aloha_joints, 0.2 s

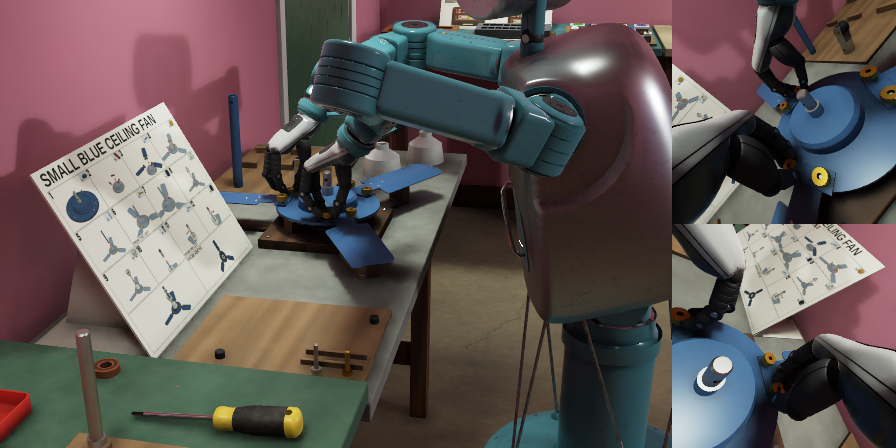R joints 116 29 -96 101 70 -55 41, 607 -31 77, 0 0 -100, 78 63 0, 10, tips 15 34 124, 24 60 125, 6 59 124. L joints 135 31 -115 131 59 -68 98, 506 77 77, 0 1 -100, -98 20 0, 11, tips 16 -34 124, 24 -59 125, 6 -60 125. Torso joints 96. Base. Camera 146 1512 616, 22 -91 -36, -97 -23 -2
[2.357, 0.538, -2.003, 2.292, 1.031, -1.193, 1.710, 0.11, 0.016, -0.034, 0.124, 0.024, -0.059, 0.125, 0.006, -0.060, 0.125, 2.022, 0.509, -1.684, 1.770, 1.230, -0.967, 0.715, 0.10, 0.015, 0.034, 0.124, 0.024, 0.060, 0.125, 0.006, 0.059, 0.124, 0.096, 0.000, 0.000, 0.000]

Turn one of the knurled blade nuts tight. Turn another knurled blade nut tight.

[2.385, 0.663, -2.059, 2.261, 1.088, -0.864, 1.212, 0.00, 0.016, -0.051, 0.118, 0.023, -0.051, 0.122, 0.005, -0.052, 0.121, 2.047, 0.423, -1.698, 1.813, 1.045, -1.223, 1.260, 0.00, 0.017, 0.054, 0.116, 0.022, 0.051, 0.121, 0.006, 0.051, 0.121, 0.096, 0.000, 0.000, 0.000]
